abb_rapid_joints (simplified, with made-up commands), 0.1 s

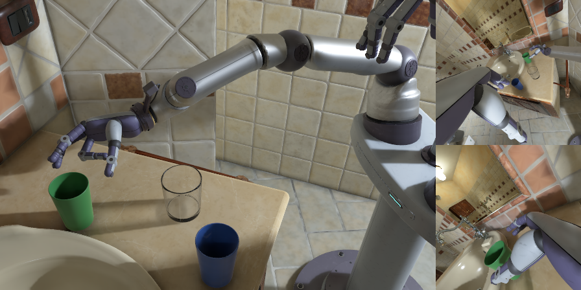R joints -15 70 36 24 3 36, 857 13 1003, 48 84 -26, 87 -50 0, 100, tips 17 -7 137, 28 110 138, 6 110 138, -11 31 88. L joints -54 -2 83 -44 92 51, 347 183 1297, 0 0 -100, -99 -14 0, 106, tips 17 12 136, 28 -115 137, 5 -116 138, -18 -116 134. Camera 762 684 1592, -20 -73 -65, -97 25 1
T_ROB_R: MoveAbsJ [-15.3,70.0,35.9,24.3,3.3,36.5], v10, fine, tool0;
T_ROB_R: g_MoveTo 100.1;
T_ROB_R: Set_thumb [16.8,-7.0,136.9];
T_ROB_R: Set_index [27.9,109.6,138.1];
T_ROB_R: Set_middle [5.5,109.6,137.9];
T_ROB_R: Set_ring [-10.9,30.5,87.6];
T_ROB_L: MoveAbsJ [-54.2,-1.6,83.1,-43.6,92.4,50.9], v10, fine, tool0;
T_ROB_L: g_MoveTo 105.6;
T_ROB_L: Set_thumb [16.5,12.1,135.8];
T_ROB_L: Set_index [28.4,-114.9,137.3];
T_ROB_L: Set_middle [5.5,-115.6,137.8];
T_ROB_L: Set_ring [-17.6,-116.0,133.8];

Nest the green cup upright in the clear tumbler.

T_ROB_R: MoveAbsJ [-17.0,75.8,31.5,-2.7,1.5,64.0], v1500, fine, tool0;
T_ROB_R: g_MoveTo 99.8;
T_ROB_R: Set_thumb [16.9,-6.9,137.0];
T_ROB_R: Set_index [28.0,109.8,138.1];
T_ROB_R: Set_middle [5.5,109.5,137.7];
T_ROB_R: Set_ring [-10.9,30.6,87.8];
